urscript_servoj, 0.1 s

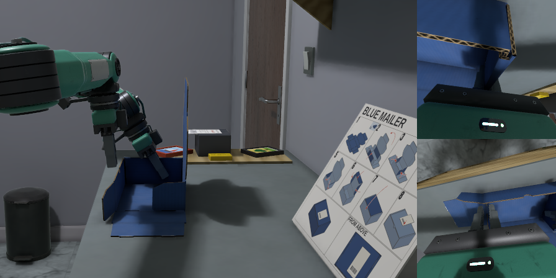R joints 100 34 -93 114 -88 88 -98, 519 -97 978, 11 -1 -99, 3 100 -1, 13. L joints 87 37 -95 109 54 -75 76, 644 121 894, 52 -3 -85, 4 100 0, 9. Torso joints 571. Base. Camera 597 -1291 1255, 12 98 -19, 99 -11 2
servoj([1.7497, 0.5901, -1.6256, 1.9924, -1.5324, 1.5432, -1.7080]) # right
rq_move(225) # right
servoj([1.5140, 0.6383, -1.6563, 1.9024, 0.9480, -1.3050, 1.3269]) # left
rq_move(235) # left
set_torso([0.571])
set_base([0.000, 0.000, 0.0000])

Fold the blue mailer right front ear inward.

servoj([1.7169, 0.5836, -1.6201, 2.0509, -1.4741, 1.5474, -1.6445]) # right
servoj([1.5163, 0.6368, -1.6613, 1.8998, 0.9492, -1.3021, 1.3272]) # left
rq_move(254) # left
set_base([0.000, 0.000, -0.0001])
